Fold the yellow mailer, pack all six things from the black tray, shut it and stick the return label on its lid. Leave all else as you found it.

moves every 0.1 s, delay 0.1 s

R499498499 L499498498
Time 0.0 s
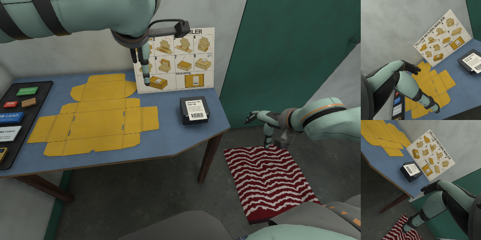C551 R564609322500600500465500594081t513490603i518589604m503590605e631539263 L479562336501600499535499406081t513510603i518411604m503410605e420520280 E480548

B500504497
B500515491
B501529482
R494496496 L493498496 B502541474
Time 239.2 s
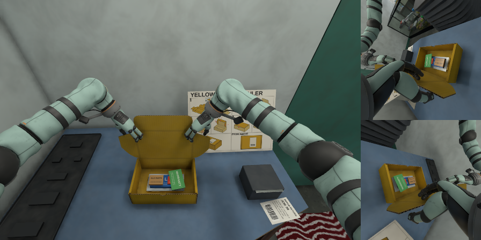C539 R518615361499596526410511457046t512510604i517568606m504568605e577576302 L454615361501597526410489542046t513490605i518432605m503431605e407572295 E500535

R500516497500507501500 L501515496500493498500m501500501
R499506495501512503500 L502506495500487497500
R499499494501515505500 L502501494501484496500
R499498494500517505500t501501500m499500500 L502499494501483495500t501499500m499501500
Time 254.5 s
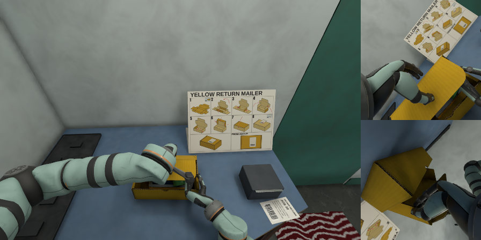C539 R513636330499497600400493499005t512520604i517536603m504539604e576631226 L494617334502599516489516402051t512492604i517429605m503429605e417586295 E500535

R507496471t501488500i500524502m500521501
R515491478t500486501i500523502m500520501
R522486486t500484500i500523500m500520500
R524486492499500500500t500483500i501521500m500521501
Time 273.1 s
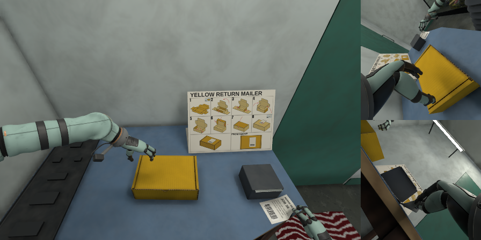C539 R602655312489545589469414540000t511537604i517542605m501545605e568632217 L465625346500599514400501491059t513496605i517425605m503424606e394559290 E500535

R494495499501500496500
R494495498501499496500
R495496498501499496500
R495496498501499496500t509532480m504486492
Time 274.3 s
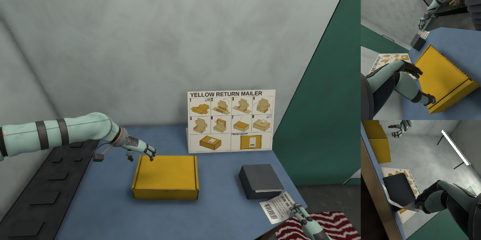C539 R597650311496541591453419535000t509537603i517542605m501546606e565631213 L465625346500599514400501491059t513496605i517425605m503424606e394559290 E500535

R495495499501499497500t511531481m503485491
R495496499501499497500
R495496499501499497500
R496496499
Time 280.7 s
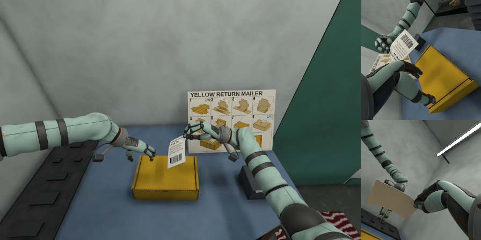C539 R502604355409541491458410509000t514537604i518543605m504544605e565601291 L465625345500599514400501491059t513496605i517425605m503424606e394559289 E500535

hold
Rt505529483i497477486m500490495
R503498498t504522489i498482490m500493496
hold
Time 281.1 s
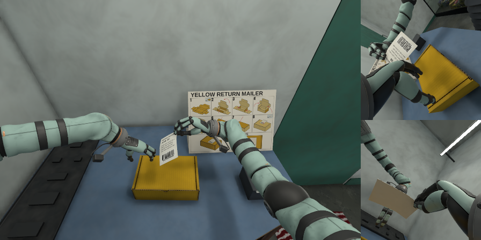C539 R498603356410542486457410507000t514537604i518543605m505544605e562598293 L465625345500599514400501491059t513496605i517425605m503424606e394559289 E500535

R500501499e496503500 L500498499
R500506499e494509500 L500497499e500503501
R501510499e494515500 Le499505502
R501512499e495519500 Le498506502
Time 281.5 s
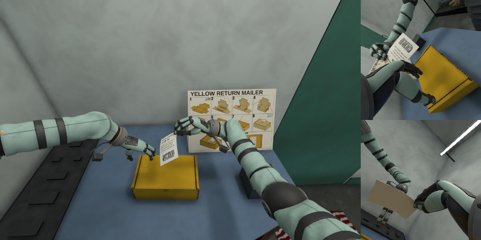C539 R498603356410542486457410508000t514536604i518543605m504544605e561600292 L465623344500599514400501491059t513496605i517425605m503424606e394557288 E500535

R501514498499500500500e496523500 Le497507502
R501515498e497525500 Le497508502
R500516499e498526501 Le497509503
R500517499e498527501 Le497510503
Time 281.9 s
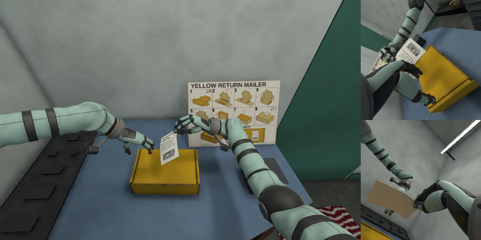C541 R498603352410542486456410509000t514536604i518543605m504544605e560604288 L465614341500599514400501491059t513496605i517425605m503424606e392552285 E500535

R501516498e498525501 L501498499e497510503
R501513498e499521501 Le498509503
R501509498e499517502 L501499499e499508503
R501506498e499512502 Le499506502
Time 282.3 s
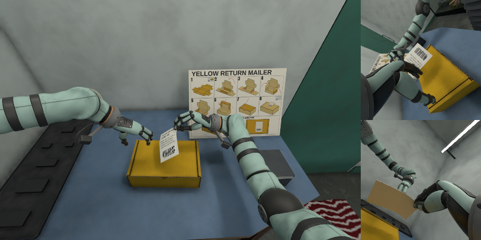C542 R498601348410542486456410509000t514536604i518543605m504544605e559605283 L465605336500599514400501491059t513496605i517425605m503424606e390547282 E500535

Re499506502
R500499498501500501500
hold
R501498498500500500500
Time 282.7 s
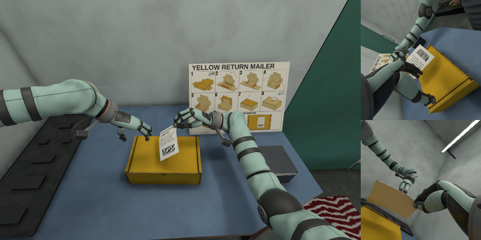C543 R498600346410542486457410508000t514536604i518543605m504544605e559605282 L465603335500599514400501491059t513496605i517425605m503424606e390545280 E500535

hold
R501499499
R501503499499501500500 Lt500497500i500505500m500504500
R500511499496504499500 Lt500492500i500510500m500510500
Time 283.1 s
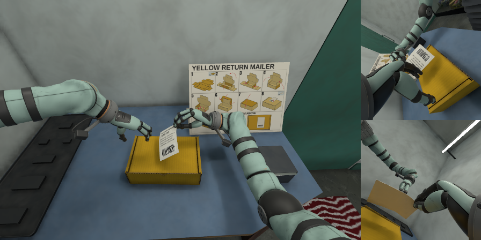C543 R498600347410542486457410508000t514536604i518543605m504544605e559605282 L465603335500599514400501491059t513496605i517425605m503424606e390545281 E500535

R500517499493505499500 Lt500490500i500512500m500512500
R500515499494504499500 Lt500490499i500512500m500512499
R500512499496503499500 Lt500490499i500511500m500512499
R501510499498502500500 Lt500490500i500505500m500506500
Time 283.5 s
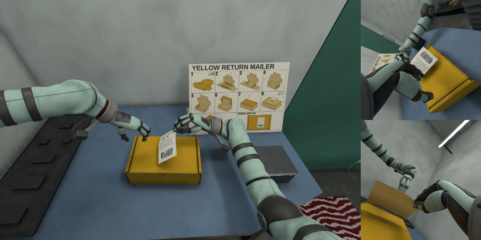C543 R498607347410542488456412518000t514536604i518543605m504544605e559609279 L465603335500599514400501491035t513486604i517439605m503438605e390545281 E500535

R501509499 L503500499t500495500i500504500m500505500
R501508499501500498500 L508502499t500494499i500506499m500503499
R502506499503499497500 L514504499t500501500i500501500m500501500
R503505499505497497500m499494497 L520506500t500497500i500502500m500501500
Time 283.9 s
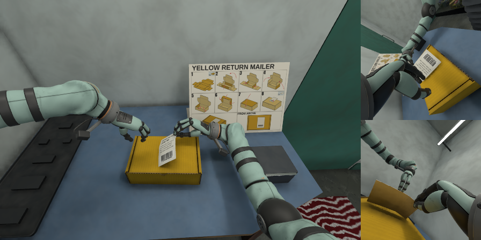C543 R498611347411544489455413519000t514536604i518543605m504544605e559608279 L468604335500599514400501491020t513478604i517446605m503444605e392546283 E500535

R503504499505497496500 L523508500500499500500t501485496i500509497m500506499
R503504499506497495500 L523510499t500499500i500499500m501500500
R503504498507496494500m501496498 L522511499
R503504498507495494500 L521512499m500497501
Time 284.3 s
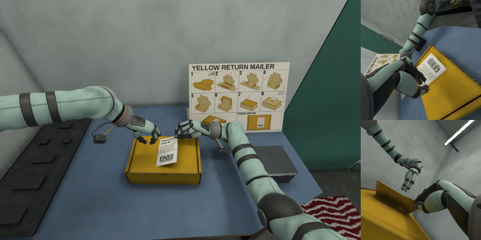C543 R499614347414550489449415509000t514536604i518543605m503544605e559605282 L477608336500599514400501491012t513472603i517448604m504447605e398548288 E500535

R503503499505496495500 L521513499
R501500499503498497500t503523489m500494498 L521513499
L518511499
L510505499
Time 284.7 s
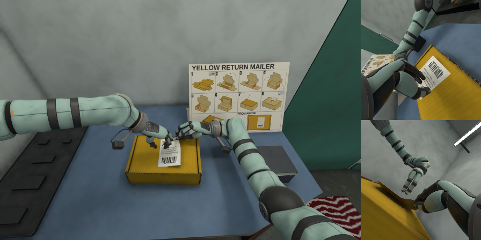C543 R500616347418556489444417501000t513536604i518543605m503545605e560603283 L486615336500599513400501491020t513477604i517444605m503444606e405552292 E500535

hold
hold
hold
hold
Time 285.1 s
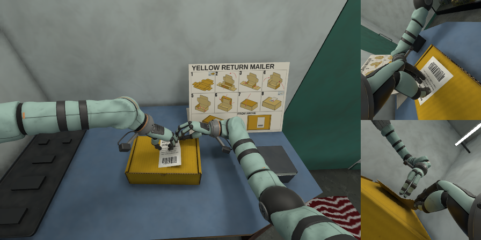C543 R500616347418556489443417501000t513536604i518543605m503544606e560603284 L488616336500599514400501490020t513477604i517444605m503444606e405552293 E500535

R501497498t502515494i499489495m501497498 L500505499
R501496498t500503499i500498499m500499500 L500511499e504506502
R501495499t500499500i500501500m500501500 L501512499
R501495499t500499500i499502500m500501500 L501509498
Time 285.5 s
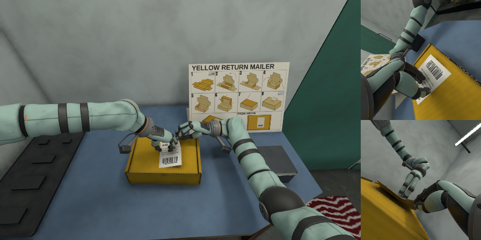C543 R500616347418556488443418501000t513535605i519543605m503545606e560603283 L488619336500599514400502490020t513477604i517444605m503444606e406554293 E500535

R503495499t499499499i500503500m500502499 L500507498
R506496500t498500499i500503500m500503500 L499506498i501499501
R508497501t498496499i500508501m500508500
R510496502t497496498i500508500
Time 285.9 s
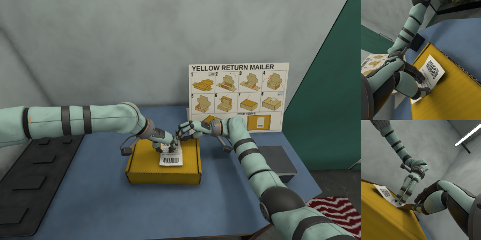C543 R501615347418556489443418501006t515528606i518546605m503548606e561604284 L488620337501599514401503490020t513477604i517445605m503444606e406555294 E500535

R512496502t497497498i500506500 Li502499501
R514496502t496499498
R515495501
R514494500t499501500
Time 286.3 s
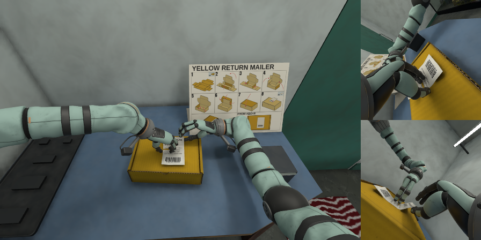C543 R506614348418556489444417501017t512524604i518553605m503554606e563603284 L488620337501599514401503490021t513477604i518443605m503444606e406555293 E500535

R515492500t501501501 Li501501501
R516491499 Li501501501
R510493499
R503496499
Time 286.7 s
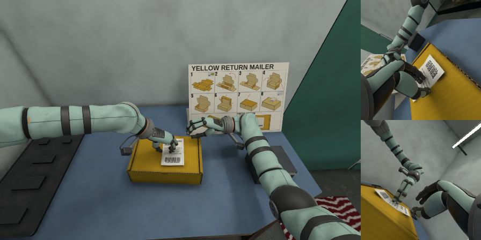C543 R512611348418556489443418501017t512524604i518553605m503554606e567603284 L488620337502599514401503490021t513477604i518444606m503444606e405555293 E500535

hold
Li501501500
hold
Li501502499
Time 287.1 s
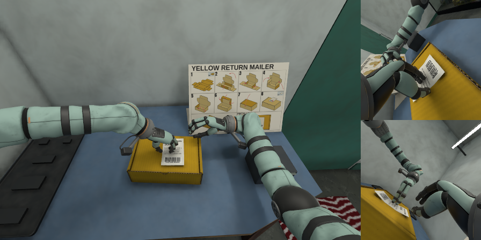C543 R513611348418556489444417501016t512524605i518553605m503554606e567603284 L488620337502599514401503490021t513477604i518444606m503444606e405555293 E500535

R505490498500501501500 L499502498499503502500t500505500i502496499m500494499
R515474496501503502500 L500494500498508503500t500511500i502489499m500489499
R524464493501506503500 L506488507497508502500t500511500i502486500m500489500
R528462490502508504500 L515488518494505501500i499491500
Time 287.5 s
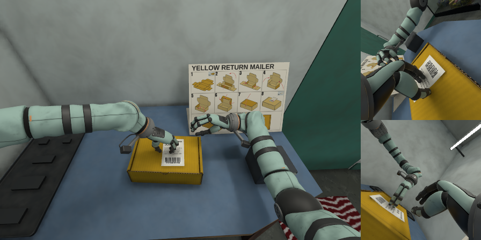C543 R517604347417555492445417502016t512525605i518553605m503554606e573606280 L489618337501599512400501497034t513484604i519437605m503437605e408555294 E500535

R529464487503509504500 L518493522493502501500i498497500
R530466486503511504500 L515498520494500501500i498501500
R530467485503511504500 L509504513
R530467485503511504500 L503508505499500500500
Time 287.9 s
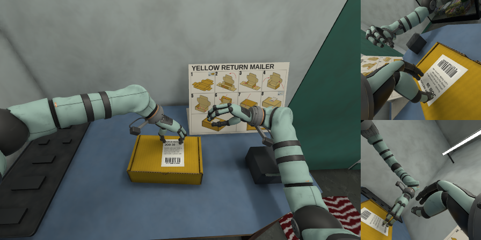C543 R530589343414551508450414507016t512525605i518553605m503554606e581611271 L495617346500600502400500500044t512489604i518432605m503433605e420558299 E500535

R522474488502509503500 L499509500
R510487494501504502500 L499508498
R502497498 L499506499
L498506499
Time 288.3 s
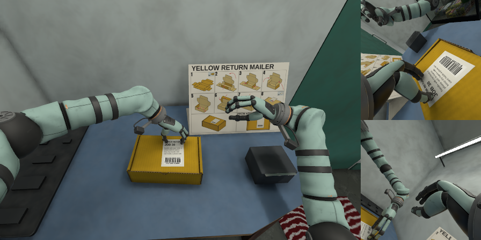C543 R538580340414547518453412510016t512525605i518553605m503554606e584613268 L495620347501600501400501500044t512489604i517433605m503433605e421561300 E500535

L498501499
L498494499
L499490488m501499501e493489499
L499490468e481485495
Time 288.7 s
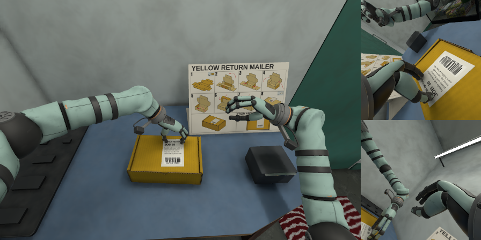C543 R537580339414547518454412510016t512525605i518553605m503554606e584613267 L495619346500600501400500500044t512489604i517432605m503432605e419558299 E500535

L499497465e482491494
L499506481
L499510495
L500509499
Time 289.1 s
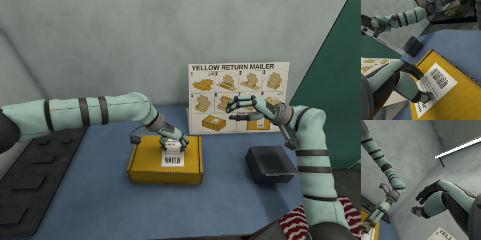C543 R538580339414547518454412510016t512525605i518553605m503554606e584613268 L495619336500600502400500500044t512489604i517433605m504432606e415557298 E500535

L500505499m499500500
L499505499
L498500500
L498493500
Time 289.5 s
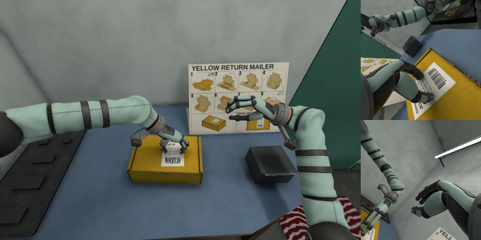C543 R538580340414547518454412510016t512525605i518553605m503554606e584613268 L495620336501600502400501500044t512489604i517433605m504433605e414557298 E500535

L499489489
L499490468
L499497465
L499506481
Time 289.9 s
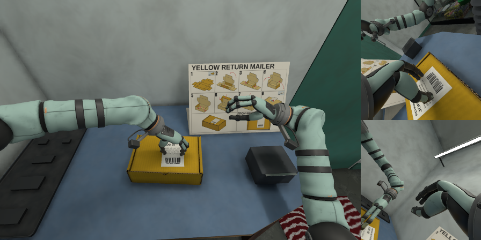C543 R538580339414547518454412510016t512525605i518553605m503554606e584613267 L495617328500600502400500500045t512489604i517433605m503432605e410553295 E500535

L500510495
L500509499
L500505499
hold
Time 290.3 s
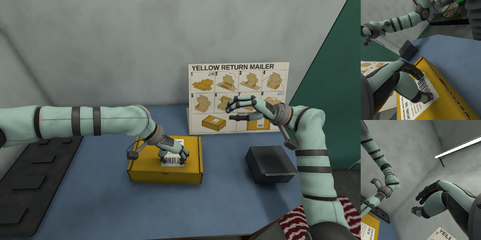C543 R538580340414547518454412510016t512525605i518553605m503554606e584613268 L495620326500600501400500500044t512489604i518433605m503433605e410555295 E500535

L499499499e502497501
L499492499
L494481499501500500500
L485472498502500500500
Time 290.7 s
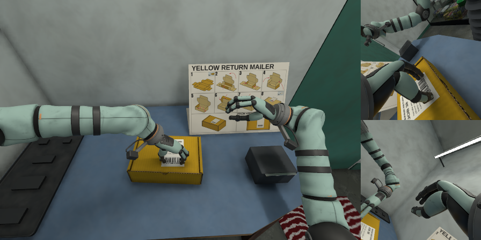C543 R538580340414547518454412510016t512525605i518553605m503554606e584613268 L495618325500600501400500500044t512489604i517433605m503432605e408552295 E500535

L473469498503500500500
L463470497503500500500
L457472497503500500500
L454474497503500500500
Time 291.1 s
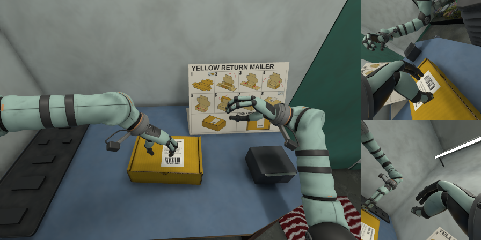C543 R538580339414547518454412510016t512525605i518553605m503554606e584613268 L482605325500600507400500500044t512489604i518433605m503432605e395545286 E500535

L455479497e471488472
L458484498501500500500e476491474
L469489499501500501500e484494481
L486495499
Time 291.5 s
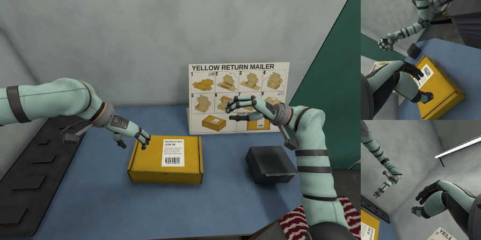C543 R538580339414547518454412510016t512525605i518553605m503554606e585613268 L463597324501599510400501499044t512489604i518433605m503432605e385540275 E500535

L497498499500500500500
hold
hold
R500498499
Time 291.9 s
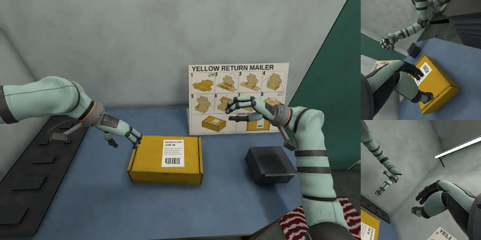C543 R538581340414547518454412510016t512525605i518553605m503554606e584613268 L461597325501599510400501499044t512489604i518433605m503432605e384541274 E500535

hold
hold
hold
hold
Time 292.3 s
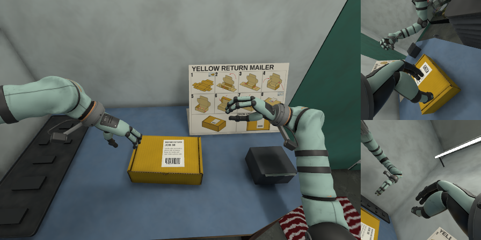C543 R538581340414547518454412510016t512525605i518553605m503554606e584613268 L461597325501599510400501499044t512489604i517433605m503432605e384541274 E500535

hold
hold
hold
hold
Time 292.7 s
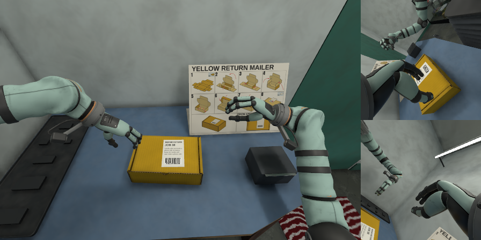C543 R538581340414547518454412510016t512525605i518553605m503554606e584613268 L461597325501599510400501499044t512489604i518433605m503432605e384541274 E500535

done
